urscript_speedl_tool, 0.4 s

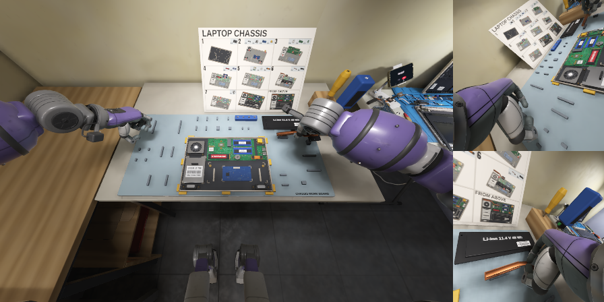R 275 464 342, -5 100 4, 69 0 72, 0, tips 18 36 107, 19 53 108, 7 45 63, -10 43 56. L -291 428 312, 0 100 0, -50 0 -87, 11, tips 18 -28 106, 17 -66 108, 6 -44 74, -10 -40 66. Base. Head 0 60. Camera 511, 0 87 50, 100 0 0

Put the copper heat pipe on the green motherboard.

speedl(in_tool([0.119, -0.120, -0.017, 0.03, 0.04, 0.02]), a=5) # right
rq_move(255) # right
set_thumb([0.000, 0.000, 0.000]) # right
set_index([0.000, 0.000, 0.000]) # right
set_middle([0.000, 0.000, 0.000]) # right
set_ring([0.000, 0.000, 0.000]) # right
speedl(in_tool([0.000, 0.000, 0.000, 0.00, 0.00, 0.00]), a=5) # left
rq_move(223) # left
set_thumb([0.000, 0.000, 0.000]) # left
set_index([0.000, 0.000, 0.000]) # left
set_middle([0.000, 0.000, 0.000]) # left
set_ring([0.000, 0.000, 0.000]) # left
set_base([0.000, 0.000, 0.000])
set_head([0.00, 0.00])
